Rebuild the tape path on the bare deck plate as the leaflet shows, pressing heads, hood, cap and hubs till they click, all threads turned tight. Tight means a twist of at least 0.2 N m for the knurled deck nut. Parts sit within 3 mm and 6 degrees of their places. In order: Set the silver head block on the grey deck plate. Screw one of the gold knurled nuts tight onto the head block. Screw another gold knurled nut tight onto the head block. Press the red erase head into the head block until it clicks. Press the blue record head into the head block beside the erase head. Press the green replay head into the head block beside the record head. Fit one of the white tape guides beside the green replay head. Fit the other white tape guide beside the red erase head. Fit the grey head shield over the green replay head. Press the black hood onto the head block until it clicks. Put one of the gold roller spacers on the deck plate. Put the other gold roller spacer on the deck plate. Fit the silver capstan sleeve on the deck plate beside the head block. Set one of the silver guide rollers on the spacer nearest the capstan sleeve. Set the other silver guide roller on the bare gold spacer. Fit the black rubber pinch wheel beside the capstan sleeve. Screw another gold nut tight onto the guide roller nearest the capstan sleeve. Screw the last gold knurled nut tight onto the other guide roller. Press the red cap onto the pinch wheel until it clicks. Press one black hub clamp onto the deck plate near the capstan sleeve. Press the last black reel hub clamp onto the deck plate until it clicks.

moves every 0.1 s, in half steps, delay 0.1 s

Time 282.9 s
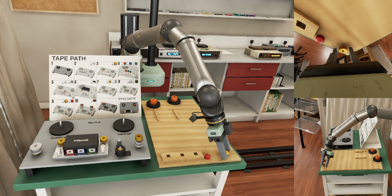C526 R578620388539588475554500584038e527525477

hold
hold
hold
hold
R500482500
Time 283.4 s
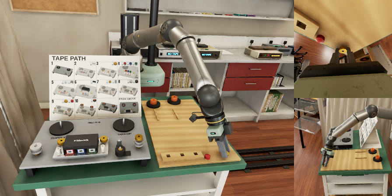C526 R578620388539588474554501584024e527525477

R500464500
R498452501
R491448498
R463448494502502499500
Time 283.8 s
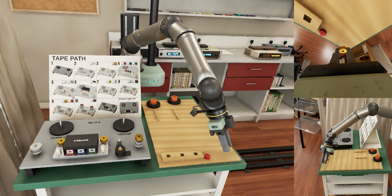C526 R577610388539588474554501584024e526519479

R433454493502506499500
R414462490500508500500
R405468489501508502500
R398472489502510501500
